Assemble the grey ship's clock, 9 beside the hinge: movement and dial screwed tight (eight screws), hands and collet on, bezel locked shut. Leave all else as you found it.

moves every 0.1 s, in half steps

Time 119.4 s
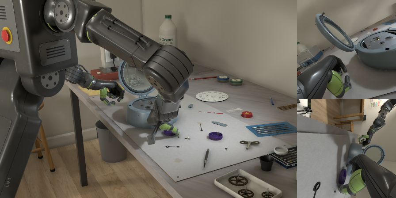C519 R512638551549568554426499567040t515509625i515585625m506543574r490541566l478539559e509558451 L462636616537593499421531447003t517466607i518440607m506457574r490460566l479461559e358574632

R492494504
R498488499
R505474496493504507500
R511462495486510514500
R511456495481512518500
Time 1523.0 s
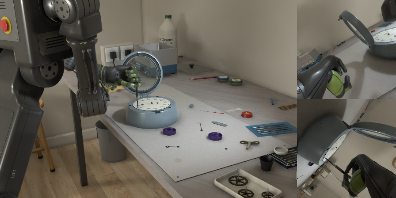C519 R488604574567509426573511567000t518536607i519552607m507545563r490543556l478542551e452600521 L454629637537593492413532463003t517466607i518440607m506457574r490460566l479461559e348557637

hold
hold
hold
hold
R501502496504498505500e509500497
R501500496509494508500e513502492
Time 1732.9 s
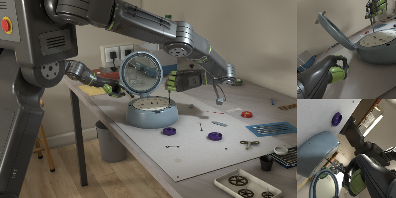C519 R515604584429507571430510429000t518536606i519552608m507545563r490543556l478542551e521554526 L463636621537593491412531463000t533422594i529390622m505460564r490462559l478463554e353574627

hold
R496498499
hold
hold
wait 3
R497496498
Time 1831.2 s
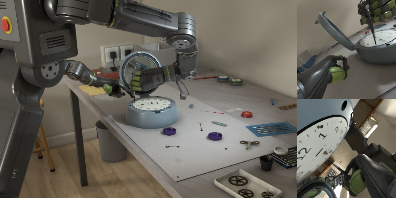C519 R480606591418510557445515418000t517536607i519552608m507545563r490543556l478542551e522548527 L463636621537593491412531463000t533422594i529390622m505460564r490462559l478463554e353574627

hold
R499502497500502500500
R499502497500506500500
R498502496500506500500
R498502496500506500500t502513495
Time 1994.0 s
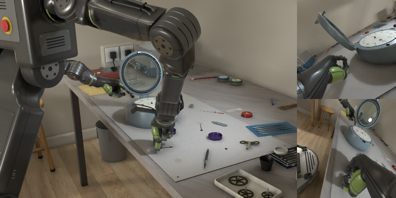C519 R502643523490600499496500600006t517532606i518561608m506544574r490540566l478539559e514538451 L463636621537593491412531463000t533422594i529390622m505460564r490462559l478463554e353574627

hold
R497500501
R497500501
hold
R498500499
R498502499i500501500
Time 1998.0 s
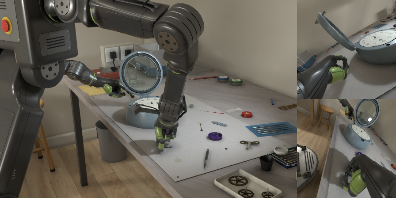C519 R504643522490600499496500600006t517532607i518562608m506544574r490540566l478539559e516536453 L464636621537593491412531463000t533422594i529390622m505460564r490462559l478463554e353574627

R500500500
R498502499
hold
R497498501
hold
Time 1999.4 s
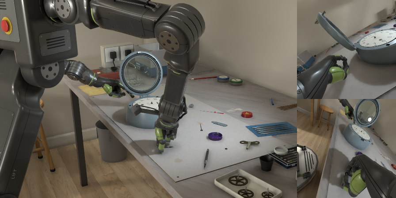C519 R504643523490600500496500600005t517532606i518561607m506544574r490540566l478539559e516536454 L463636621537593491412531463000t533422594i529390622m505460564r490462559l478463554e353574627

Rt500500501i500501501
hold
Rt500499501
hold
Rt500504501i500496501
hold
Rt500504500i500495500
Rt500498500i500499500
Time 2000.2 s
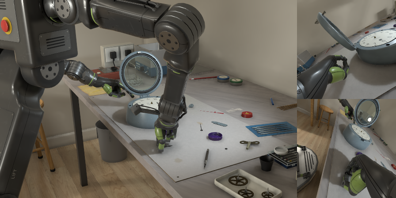C519 R504643523490600500496500600001t517536607i518559608m506544574r490540566l478539559e516536454 L463636621537593491412531463000t533422594i529390622m505460564r490462559l478463554e353574627

R498502496t501500499i501498499m500500499r500500499
Rt501502498i501497498m500500497r500500497l501500497
Ri500496499
R498500499m500500497r500500497
Rt500503499m500500497r500500497l500500498
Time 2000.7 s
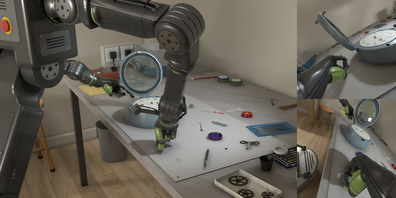C519 R504643522490600500496500600001t518534606i518557607m506544571r490540563l479539556e516536454 L463636621537593491412531463000t533422594i529390622m505460564r490462559l478463554e353574627

Rm500500497l500500498
Rt500504499m500500497r500500497l500501498
hold
Rm500500497r500501498l500501498
hold
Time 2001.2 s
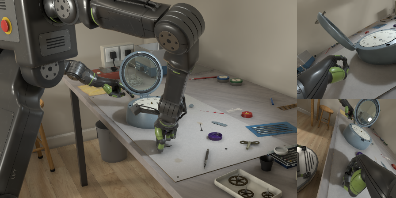C519 R504643522490600500496500600001t518535606i518557608m507544566r490541559l478540553e516536454 L463636621537593491412531463000t533422594i529390622m505460564r490462559l478463554e353574627

hold
R498494499t500503499m500501499r500501499
R498490499m500501500
R498490499t500502499i500497499m500500501r500501500l500500501
R498494499i500498499m500500502r500500501
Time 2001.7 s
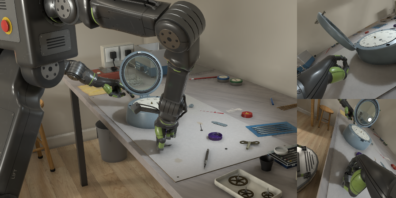C519 R504642522490599499496500600001t517535606i518557608m507544565r490542558l478541553e516534454 L464636621537593491412531463000t533422594i529390622m505460564r490462559l478463554e353574627

hold
Rm500500502r500500502l501500501
hold
Rr500500501l501500501
Rm500500501
R502498504
R508498506m500500501l500499501
R513498506r500499501
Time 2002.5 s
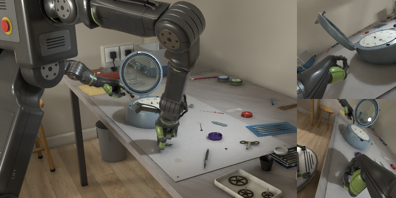C519 R505642523490600499496500600001t517535606i518557608m507544568r490542560l479540555e517535454 L463636621537593491412531463000t533422594i529390622m505460564r490462559l478463554e353574627

R514498507
R512498508 Le500500500
R508496506
R508494503
hold
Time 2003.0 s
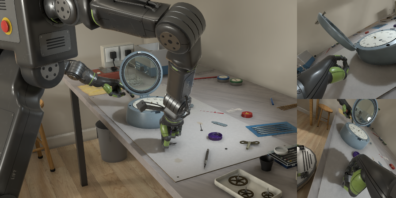C519 R509642525490600499496501600001t517535606i518557608m507544568r491541561l479539555e517536454 L463636621537593491412531463000t533422594i529390622m505460564r490462559l478463554e353574627

hold
hold
R495484511
R493470522
R493470529500502500500
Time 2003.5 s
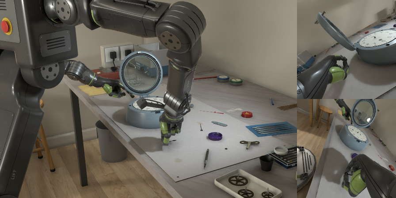C519 R508639527490599500496500600001t517535606i518557608m507544568r491541561l479539555e517534455 L464636621537593491412531463000t533422594i529390622m505460564r490462559l478463554e353574627

R492478533500506500500
R491482535500508500500
R489480541500510500500
R489478555500512500500
R489478567500514500500
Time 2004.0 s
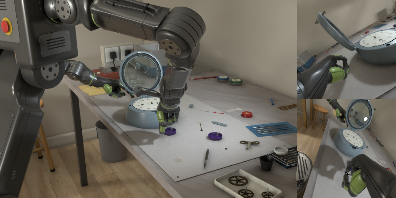C519 R507634538490599500503500600001t517535606i518557608m507544568r491541561l479539555e517539456 L463636621537593491412531463000t533422594i529390622m505460564r490462559l478463554e353574627

R488478569501516498500
R487474566501518498500
R487468563500520500500
R489462563500522500500
R489458560500524500500e498546532
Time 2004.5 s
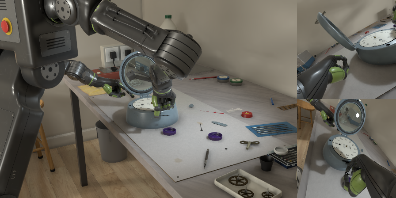C519 R504627556490599502521500598001t517535606i518557608m507544568r491541561l479539555e515553461 L463636621537593491412531463000t533422594i529390622m505460564r490462559l478463554e353574627

R488466562
R487482566499498497500
R486494568501486498500
R487498570500480500500
R487498570500480500500
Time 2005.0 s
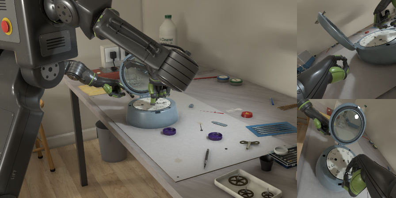C519 R501622574490600502519500598001t517535606i518557608m507544568r491541561l479539555e516565475 L463636621537593491412531463000t533422594i529390622m505460564r490462559l478463554e353574627

R487498570500480500500
R487502559500482500500
R491506539501488498500
R496508521501494498500
hold
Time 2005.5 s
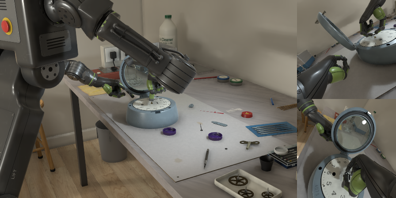C519 R499624588491600500505501600001t517535606i518557608m507544568r491541561l479539555e516571489 L463636621537593491412531463000t533422594i529390622m505460564r490462559l478463554e353574627

R497498501
R498498499502500501500
hold
hold
hold
R498500496
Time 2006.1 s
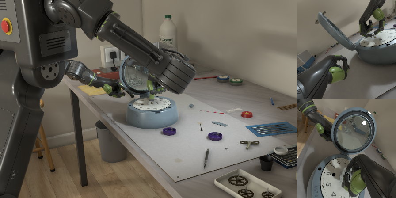C519 R499624588490599501505500600001t517535606i518557608m507544568r491541561l479539555e516571489 L463636621537593491412531463000t533422594i529390622m505460564r490462559l478463554e353574627

R499502494
R499502494
R498504496
R498504496
R499504497
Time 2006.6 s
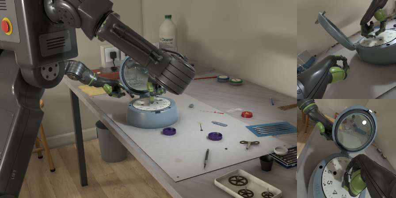C519 R499625587490599501505500600001t517535606i518557608m507544568r491541561l479539555e515571488 L463636621537593491412531463000t533422594i529390622m505460564r490462559l478463554e353574627

R499500497
hold
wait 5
R498500499
hold
R498502499
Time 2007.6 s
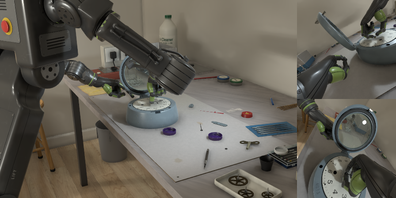C519 R499626587490599501505500600001t517535606i518557608m507544568r491541561l479539555e515571488 L463636621537593491412531463000t533422594i529390622m505460564r490462559l478463554e353574627

hold
R498500499
R498500499
R498502499
R498502499
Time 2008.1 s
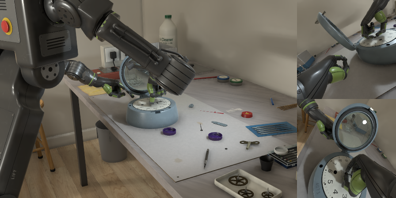C519 R499627587490599501505500600001t517535606i518557608m507544568r491541561l479539555e515571488 L463636621537593491412531463000t533422594i529390622m505460564r490462559l478463554e353574627

hold
R498498499
hold
hold
hold
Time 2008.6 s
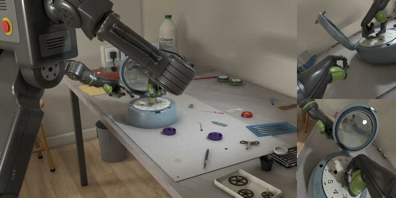C519 R499627587490599501505500600001t517535606i518557608m507544568r491541561l479539555e515572488 L463636621537593491412531463000t533422594i529390622m505460564r490462559l478463554e353574627

hold
hold
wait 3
Rt500501499i500499499
Rt499500500i500499500
Rt500498500i500502500
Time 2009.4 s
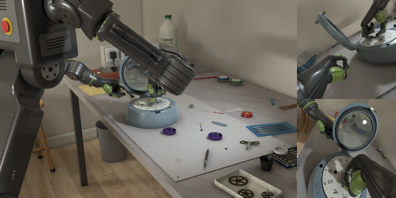C519 R499627587490599501505500600001t517534606i518557608m507544568r491541561l479539555e515572488 L463636621537593491412531463000t533422594i529390622m505460564r490462559l478463554e353574627

Rt500497501i499503500
Rt501499500i500504500m500500501r500500501l500500501
Rm500500502r500500502l500500502
Ri500501500
Rm500500504r500500502l500500502
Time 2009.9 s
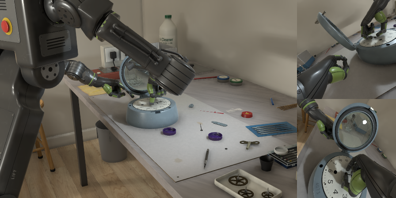C519 R499627587490599501505500600005t518533606i518561608m507544570r491541563l479539557e515572488 L463636621537593491412531463000t533422594i529390622m505460564r490462559l478463554e353574627

Rr499500502l500500502
hold
Rm500500501r500500502
hold
Rl501500501
R498496499
R498492499499500497500
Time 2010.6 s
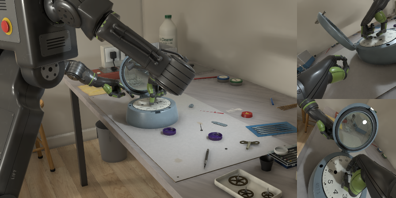C519 R499627587490600501505500600005t518533606i518561608m507544574r490541566l479539560e515572488 L463636621537593491412531463000t533422594i529390622m505460564r490462559l478463554e353574627

R499490497500500493500
R499490497501500488500
R499494497499500490500
R499496497499500494500
hold
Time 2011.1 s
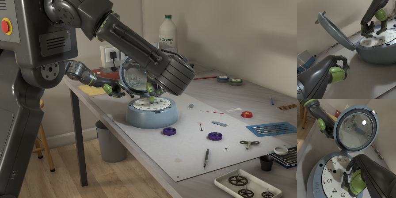C519 R500625587497600500505500600005t518533606i518561608m507544574r490541566l479539560e515572488 L463636621537593491412531463000t533422594i529390622m505460564r490462559l478463554e353574627

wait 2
Rt500502499i500498499
Rt501509496i502491496m500500499r500500498l500500498
Rt500504500i501495500m500500501r500499500l500499500
Rt500501500i500499500
Rt501508496i501493496m500500498r500500498l500500499
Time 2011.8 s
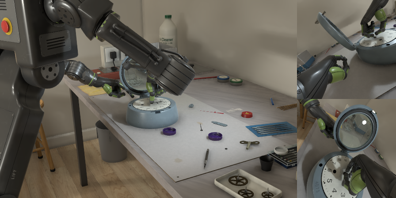C519 R500625587497600500505500600000t518538605i519556607m507544574r490540566l479538560e515572488 L463636621537593491412531463000t533422594i529390622m505460564r490462559l478463554e353574627

Rt500499500i500498500m499500500r500501500l500501500
Rt500506497i501492497m500500498r500501498l500501498
Rt499497503i499503503m500500502r500500501l500500501
Ri499504502
hold
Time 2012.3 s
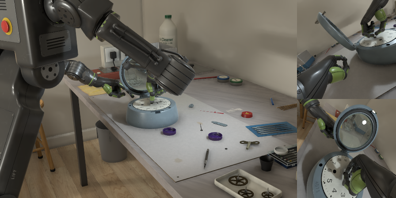C519 R500625587497600500505500600000t517538606i519555607m506544574r490540566l479539559e515572488 L463636621537593491412531463000t533422594i529390622m505460564r490462559l478463554e353574627

hold
hold
hold
hold
R497500501
R499502502
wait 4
R498500499
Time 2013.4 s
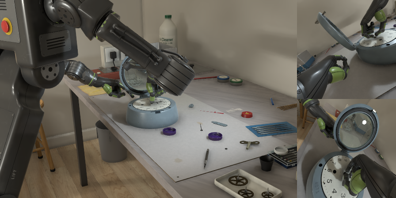C519 R500626587497600500505500600000t517538607i519556608m506544575r490540566l479539559e515572488 L463636621537593491412531463000t533422594i529390622m505460564r490462559l478463554e353574627

hold
R498502499
hold
R498502499
hold
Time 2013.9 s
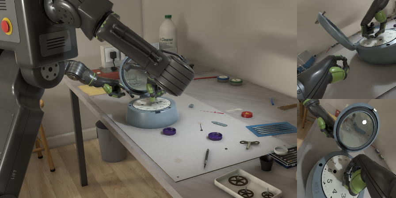C519 R500627587497600500505500600000t517538607i519556608m506544575r490540566l479539559e514572488 L463636621537593491412531463000t533422594i529390622m505460564r490462559l478463554e353574627

R497502498
hold
R498498499
hold
hold
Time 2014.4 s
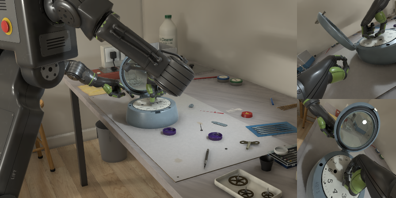C519 R500627587497600500505500600000t517538606i519556608m506544575r490540566l479539559e514572488 L463636621537593491412531463000t533422594i529390622m505460564r490462559l478463554e353574627

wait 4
R498502499t501499500
R498508499
R498510499
R497512498
R497514498t500502500i500499500m500500499
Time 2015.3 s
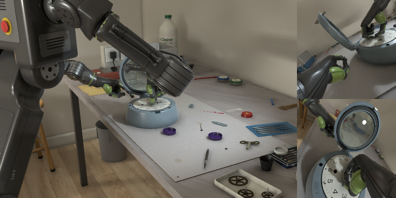C519 R500628587497600501505499600000t518537605i519555607m506544575r490540566l479539559e514573488 L463636621537593491412531463000t533422594i529390622m505460564r490462559l478463554e353574627

R497514498t501506498i501495498m500500497r500500498l500500498
R498514496t501510496i501492496r500500497l501500497
R497516498t502512495i502491496m500500497
Rt502511496m500500497r500500497l501501497
Rm500500497r500500497
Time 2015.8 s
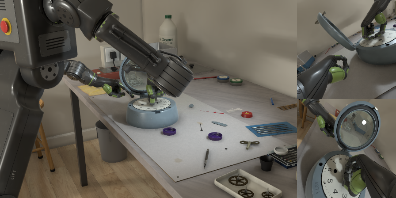C519 R500628587498600501505499600000t518537604i523553606m507544570r491540562l479540556e514573488 L463635621537593491412531463000t533422594i529390622m505460564r490462559l478463554e353574627

Rm500500497l500500498
R495516497i497493497m500500497r499500497l500500498
hold
Rt502510496m500500497r500501497l500501498
Rt503509496i501493496m500500497l500501498
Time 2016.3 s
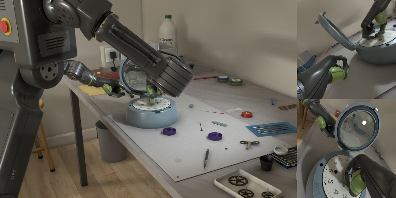C519 R499628587497600501505499600000t516537605i519554606m507544565r490541558l479540552e514573488 L463635621537593491412531463000t533422594i529390622m505460564r490462559l478463554e353574627

Rt503509497
R500500500500500500500t503508497i501494497
Rt501504499i500497499
R499504497499500502500t500499500i500500499m500500501l500500501
R498504496497500501500t499497500i499503500
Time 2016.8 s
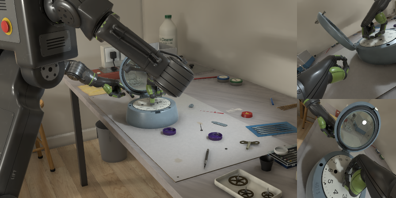C519 R499628587497600501505499600000t516537604i519554606m507544564r490541557l478541552e514573488 L463636621537593491412531463000t533422594i529390622m505460564r490462559l478463554e353574627

Rt499496501
R499502497
Rt500498501
Ri500502501
Rt500498501
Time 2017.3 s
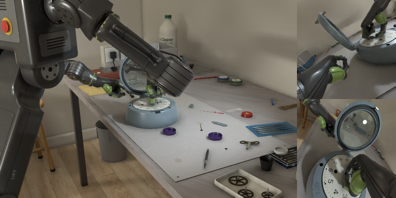C519 R499628587497600500505500600000t516535604i519556606m507544565r490541557l478541552e514573489 L463636621537593491412531463000t533422594i529390622m505460564r490462559l478463554e353574627

hold
Rt500497501i499502501
R499498497
R502490497i499503501
R504484498t500501500i499502501
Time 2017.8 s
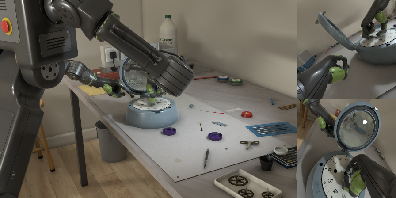C519 R500627587497600500505500600004t516532605i518559606m507544565r490541557l478541552e514572488 L463636621537593491412531463000t533422594i529390622m505460564r490462559l478463554e353574627

R503482499i499502501m500500503r500499502l501499502
R500482500t501501501m500500506r500499506l501498503
R500482500m500500506l501498503
R501488498m500500505l500498503
Ri500501500m500499503r500500502l500500502
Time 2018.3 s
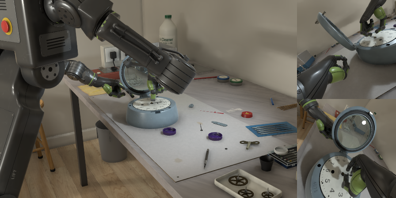C519 R501624587497600500505500600003t517534606i518560607m507543572r491540563l479538557e516571488 L463636621537593491412531463000t533422594i529390622m505460564r490462559l478463554e353574627

R498498499t501499500m500500502r500500502l500500502
Rm499500502r500500502
Rl500500502
Rr499500502
Rl500501501
Rr500500501
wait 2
R523500484499484502500
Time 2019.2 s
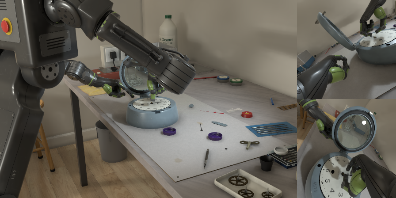C519 R501624587497600500503500600004t518533606i518561607m506543574r490540566l478539559e516571488 L463636621537593491412531463000t533422594i529390622m505460564r490462559l478463554e353574627

R545500468499468504500
R559498462499464504500
R559500462499462504500
R556500463499462504500
R553498463499462504500
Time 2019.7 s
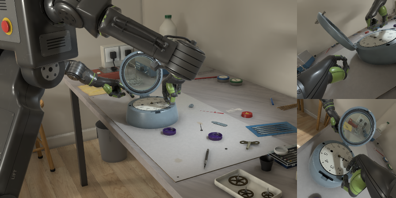C519 R516624576493600497469501595005t518533606i518561607m506543574r490540566l478539559e521560483 L463636621537593491412531463000t533422594i529390622m505460564r490462559l478463554e353574627

R555498465499462504500
R554500466501462503500
R545504468501460503500
R539508471501460503500
R536510476500462500500
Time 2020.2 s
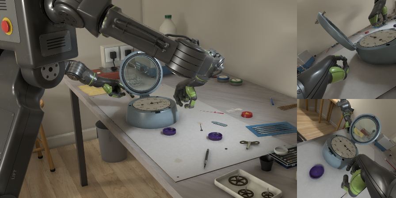C519 R530626568492600494438499578005t518533606i518561607m506543574r490540566l478539559e522560487 L463636621537593491412531463000t533422594i529390622m505460564r490462559l478463554e353574627

R531514479498462499500
R528516480498460499500
R525518481500462500500
R528518480500462500500
R528516480499462497500
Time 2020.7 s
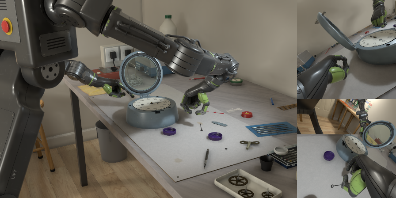C519 R538631562494599492414499551005t518533606i518561607m506543574r490540566l478539559e522562499 L463636621537593491412531463000t533422594i529390622m505460564r490462559l478463554e353574627

R527516482499462497500
R527518482500462500500
R523522484500466500500
R516526487499474497500
R508526491498486499500
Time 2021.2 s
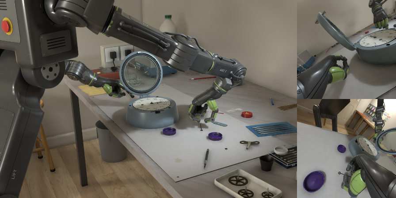C519 R545638558497600490403500524005t518533606i518561607m506543574r490540566l478539559e521562514 L463636621537593491412531463000t533422594i529390622m505460564r490462559l478463554e352574627

R502522497
R498512499
hold
R497498498501500498500
hold
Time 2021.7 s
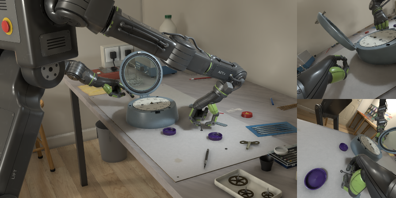C519 R545641558498600490403500523005t518533606i518561607m506543574r490540566l478539559e519563518 L463636621537593491412531463000t533422594i529390622m505460564r490462559l478463554e352574627

hold
R497496501
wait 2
R497496498
hold
R497496498
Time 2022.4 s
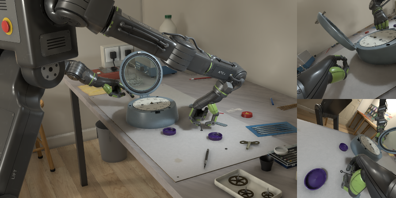C519 R545640558498600490403500523005t518533606i518561607m506543574r490540566l478539559e519563517 L463636621537593491412531463000t533422594i529390622m505460564r490462559l478463554e352574627

hold
hold
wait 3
R494498494
R492498487
R489500483
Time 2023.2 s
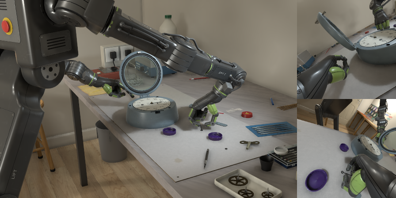C519 R544641557498600490403500523005t518533606i518561607m506543574r490540566l478539559e520563515 L463636621537593491412531463000t533422594i529390622m505460564r490462559l478463554e352574627

R491500484
R492502487
R494502491
hold
hold
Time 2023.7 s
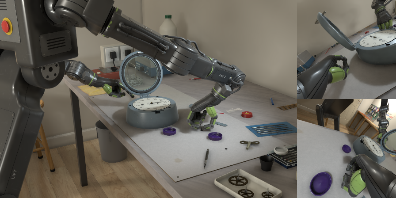C519 R543642554498600490403500523005t518533606i518561607m506543574r490540566l478539559e520564510 L463636621537593491412531463000t533422594i529390622m505460564r490462559l478463554e352574627

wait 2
R497500501
hold
R498500499
hold
R497500498
